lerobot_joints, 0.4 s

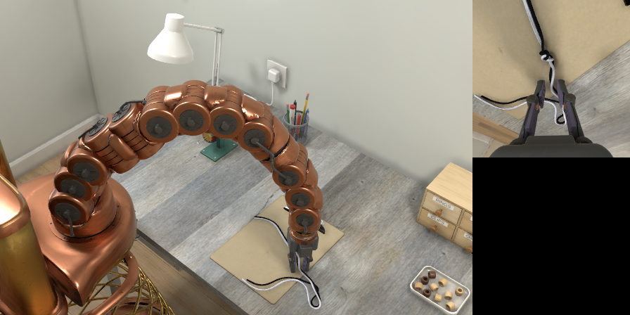R joints 57 18 -4 22 9 13 75, 382 -440 18, 0 0 -100, 75 -66 0, 22. Torso joints 581. Camera -445 -968 1275, 55 50 -67, 67 -74 0
{"j1.pos": 57.0, "j2.pos": 17.6, "j3.pos": -4.5, "j4.pos": 22.1, "j5.pos": 8.6, "j6.pos": 12.9, "j7.pos": 74.7, "grip.pos": 23, "t1.pos": 581.4}

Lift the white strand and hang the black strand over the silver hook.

{"j1.pos": 57.0, "j2.pos": 17.7, "j3.pos": -4.5, "j4.pos": 22.1, "j5.pos": 8.5, "j6.pos": 12.9, "j7.pos": 74.6, "grip.pos": 13, "t1.pos": 581.2}
